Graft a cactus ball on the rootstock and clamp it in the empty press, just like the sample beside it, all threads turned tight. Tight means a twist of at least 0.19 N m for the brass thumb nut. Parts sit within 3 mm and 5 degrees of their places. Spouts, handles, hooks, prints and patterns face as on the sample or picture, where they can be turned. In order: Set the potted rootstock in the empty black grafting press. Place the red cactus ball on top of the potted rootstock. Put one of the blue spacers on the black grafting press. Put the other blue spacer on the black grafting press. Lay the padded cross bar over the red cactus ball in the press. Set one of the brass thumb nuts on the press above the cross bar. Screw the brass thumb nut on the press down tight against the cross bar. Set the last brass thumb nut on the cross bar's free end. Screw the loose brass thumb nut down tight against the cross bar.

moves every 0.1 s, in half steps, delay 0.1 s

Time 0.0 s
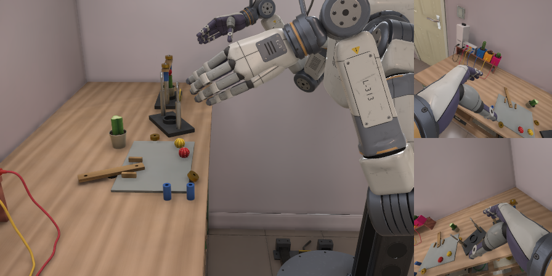C525 R505560591459550424411498546096t515488623i521606624m504606625r487607622l472604602e598602620 L506545417449562559575499566096t515512623i521394624m504394625r487393622l472396602e581590383

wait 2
Ri501500500r500489501l500498501
Ri502500500m501500500r500458494l502476507
Rm502500500r502437467l506446496
Rm502500500r503452448l507440467
Ri501500500l504464455
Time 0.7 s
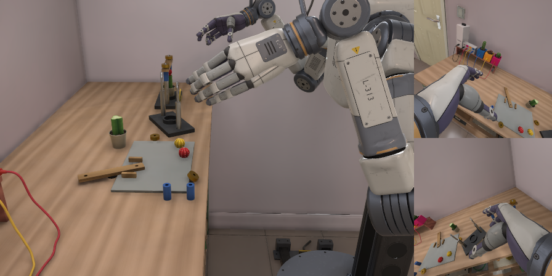C525 R505560591459550424411498546096t515488623i523605624m505606625r488560612l475574609e598602620 L506545417449562559575499566096t515512623i521394624m504394625r487393622l472396602e581590383

Rl501491467
Rl500501486
Rr500500495l501501494
B500504503
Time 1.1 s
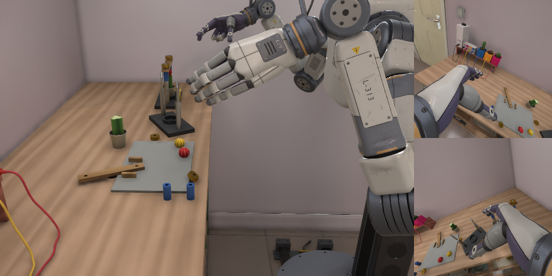C525 R505560591459550424411498546096t515488623i524605624m506606625r490540570l478538563e598602620 L506545417449562559575499566096t515512623i521394624m504394625r487393622l472396602e581590383

Rr500500498 B500515512
Rr500500499 B500530525
B500544537
B501554545
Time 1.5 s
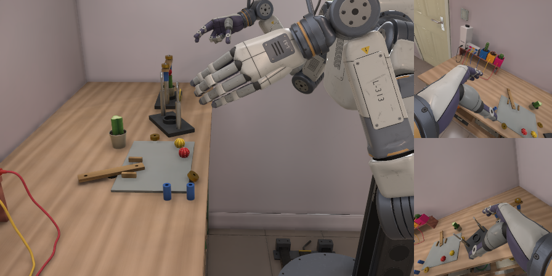C525 R502560583462550422410498543096t515488623i524605624m506606625r490540567l479539560e594602613 L508545410447563557573500568096t515512623i521394624m504394625r487393622l472396602e585590376

B503561551
B506562552
B508560551
B509554546
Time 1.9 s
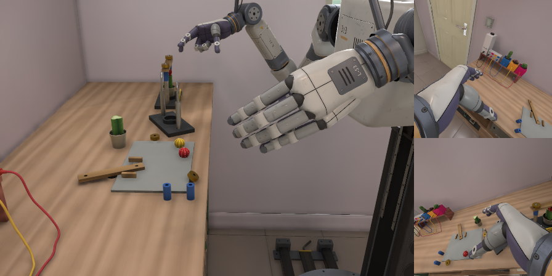C525 R491560541473550418405498530096t515488623i524605624m506606625r490540566l479539560e578602586 L522545370439562550563499578096t515512623i521394624m504394625r487393622l472396602e602590349

B508543537
B507530526
B504514513
hold
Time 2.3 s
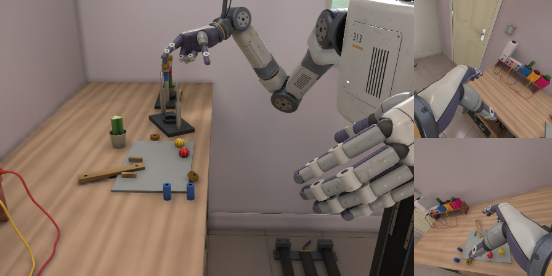C525 R485560507482551416402498520096t515488623i524605624m506606625r490540566l479539560e566602562 L534546340434562543554499584096t515512623i521394624m504394625r487393622l472396602e616590330

hold
hold
hold
hold
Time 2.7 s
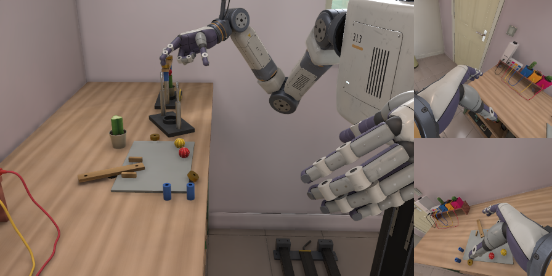C525 R484560507482550415402498519096t515488623i524605624m506606625r490540566l479539560e566602561 L534545341434562542553500585096t515512623i521394624m504394625r487393622l472396602e616590329

hold
hold
hold
hold
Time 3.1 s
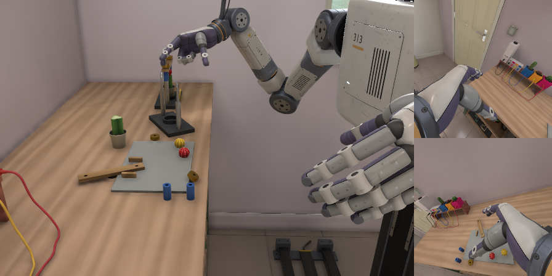C525 R484560507482550415402498519096t515488623i524605624m506606625r490540566l479539560e566602561 L534545340434562542553499585096t515512623i521394624m504394625r487393622l472396602e616590329

R502496492496498498500
R503492482491494497500e495496503
R504488473484490494500e493494504
R506484465477488491500e492492505
